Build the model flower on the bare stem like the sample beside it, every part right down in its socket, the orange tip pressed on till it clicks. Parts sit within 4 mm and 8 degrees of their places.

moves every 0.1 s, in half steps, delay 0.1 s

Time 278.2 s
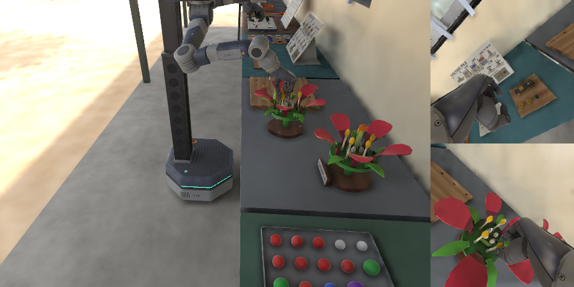C535 R571627512504600499600496502004t515533624i516559626m506545563r490543556l478542551e472594534 L570603739500600500400500509011t517472607i517435608m506457574r490460566l479461559e560551673

Rt500496500i500503499
Rt500493500i499508500m500500502r500499502l500499501
Rt500495500m500497504r500500504l500499503
Rm500500505r500499503
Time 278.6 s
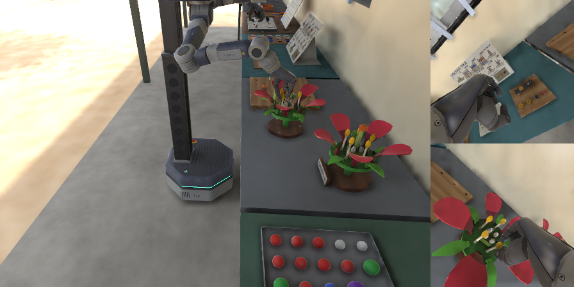C535 R571627511504600499600496502010t515529624i516563625m506545563r490543556l478541551e472594534 L570603739500600500400500509011t517472607i517435608m506457574r490460566l479461559e560551673

Rm500498506r500498506l501499505
Rm500500507r500498505
Rr500499505l500500503
Rl500500502
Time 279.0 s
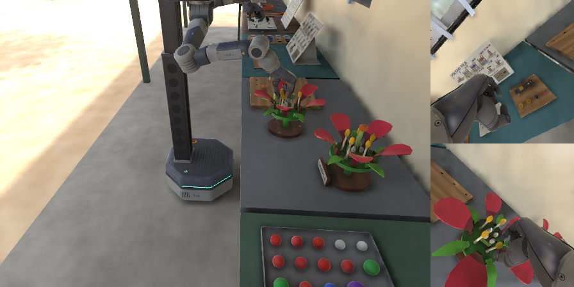C535 R571627511504600499600496502015t515526624i515568626m506542570r490540563l478540557e472594534 L570603739500600500400500509011t517472607i517435608m506457574r490460566l479461559e560551673

Rm500501502
Rr500500501
R497494503l501500501
R497484503
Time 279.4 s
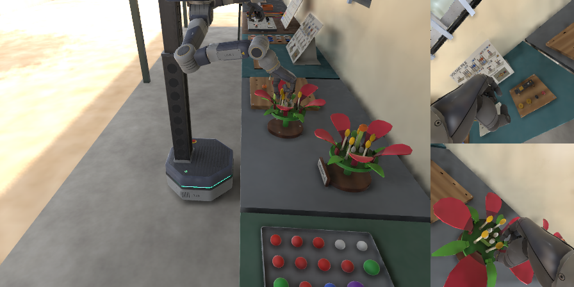C535 R571627511504600499600496502015t515526624i515568626m507544574r490540566l478540558e472594534 L570603739500600500400500509011t517472607i517435608m506457574r490460566l479461559e560551673

R499468504l500499501
R500452508
R501454528e501476490
R503470555e496486496
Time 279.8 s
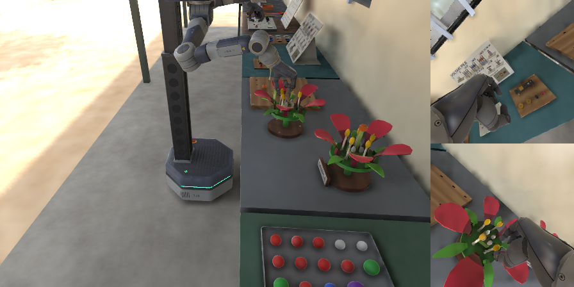C535 R571621512504600499600496502015t515526624i515568626m507544574r490540566l478539560e473591532 L570603739500600500400500509011t517472607i517435608m506457574r490460566l479461559e560551673

R506486585500498500500e497498500
R508494611501496501500e501506501
R509498626501496501500e510506501
R510500630501494501500e518504498
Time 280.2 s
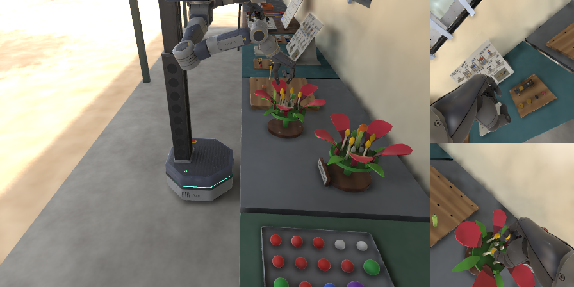C535 R573617532503600499600497504015t515526624i515568626m507544574r490540566l478539560e472591532 L570603739500600500400500509011t517472607i517435608m506457574r490460566l479461559e560551673

R510498630e531502496
R510498630499496501500e544500494
R510498630499496501500e558496494
R512500628501496501500e569498496
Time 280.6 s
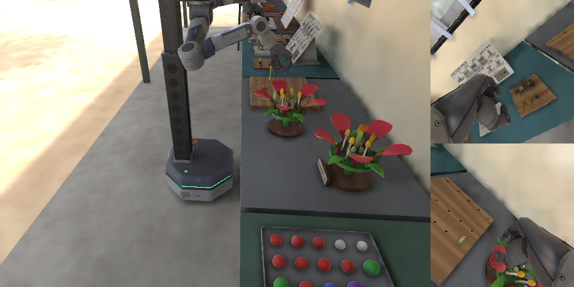C535 R575617557503600499600498507015t515526624i515568626m507544574r490540566l478539560e478591532 L570603739500600500400500509011t517472607i517435608m506457574r490460566l479461559e560551673

R512500628501496501500e585496500
R510498630501496501500e598494506
R509498628501496501500e608494516
R509498628500496500500e617494530
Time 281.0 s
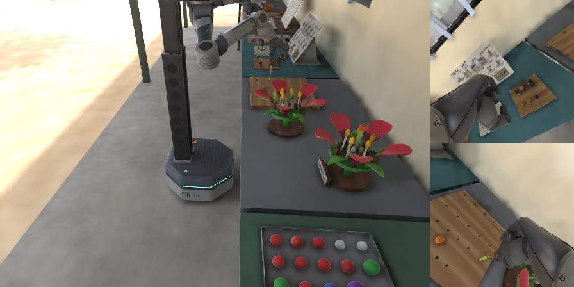C535 R578617589501600500599499510015t515526624i515568626m507544574r490540566l478539560e502589533 L570603739500600500400500509011t517472607i517435608m506457574r490460566l479461559e560551673

R510502630500494500500e622492542
R512510628e620496557
R512530628501496501500e610506570
R510554630501496501500e596520584
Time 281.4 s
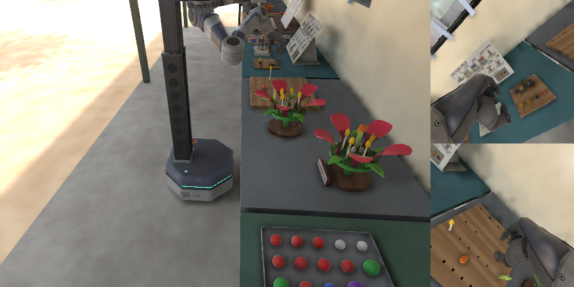C535 R581618613501600499599499513015t515526624i515568626m507544574r490540566l478539560e521588541 L570603740500600500400500509011t517472607i517435608m506457574r490460566l479461559e560551673

R509572623500496500500e577532588
R507582613500496500500e557538586
R505584589500496500500e535538568
R502576554e511534541
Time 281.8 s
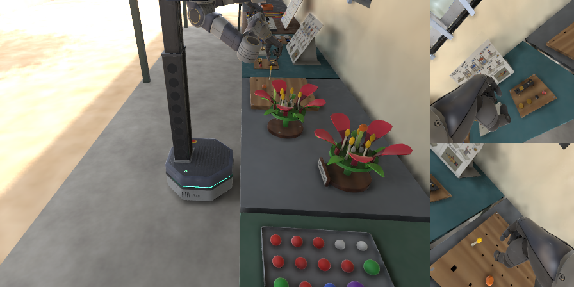C535 R583633640500600499599500516015t515526624i515568626m507544574r490540566l478539560e539594559 L570603740500600500400500509011t517472607i517435608m506457574r490460566l479461559e560550673

R499556524
R499532507
R499514499
hold
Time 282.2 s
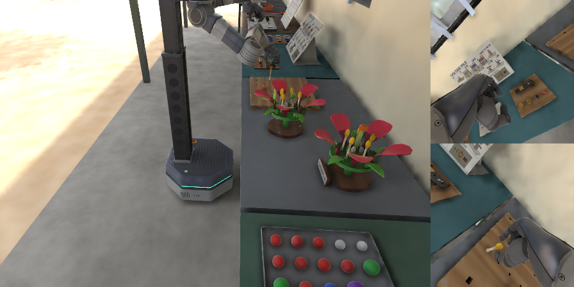C535 R583645647500600499598500517015t515526624i515568626m507544574r490540566l478539560e540599566 L570603740500600500400500509011t517472607i517435608m506457574r490460566l479461559e560551673

hold
hold
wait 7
R499500499t500505500i500493500
R497502497
